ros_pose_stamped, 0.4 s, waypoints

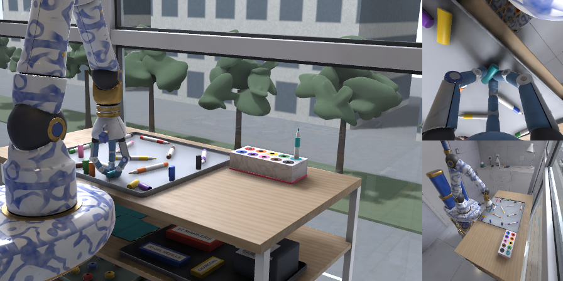R 319 141 802, 1 0 -100, -31 95 -1, 9, tips 0 -19 146, 6 6 143, -7 6 142. Base. Camera -383 -937 1222, 68 69 -25, 71 -70 2
pose: {position: {x: 0.3190, y: 0.1410, z: 0.8022}, orientation: {x: -0.159, y: 0.987, z: -0.003, w: 0.003}}
gripper: {position: 0.0086}
thumb: {thumb_x: 0.0000, thumb_y: -0.0193, thumb_z: 0.1461}
index: {index_x: 0.0062, index_y: 0.0061, index_z: 0.1428}
middle: {middle_x: -0.0070, middle_y: 0.0056, middle_z: 0.1422}
base: {forward: 0.0000, left: 0.0000, turn_left: 0.000}

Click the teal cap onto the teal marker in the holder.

pose: {position: {x: 0.3659, y: 0.1084, z: 0.8679}, orientation: {x: -0.213, y: 0.975, z: -0.055, w: 0.006}}
gripper: {position: 0.0000}
thumb: {thumb_x: 0.0000, thumb_y: -0.0024, thumb_z: 0.1382}
index: {index_x: -0.0057, index_y: -0.0031, index_z: 0.1338}
middle: {middle_x: 0.0030, middle_y: -0.0016, middle_z: 0.1351}
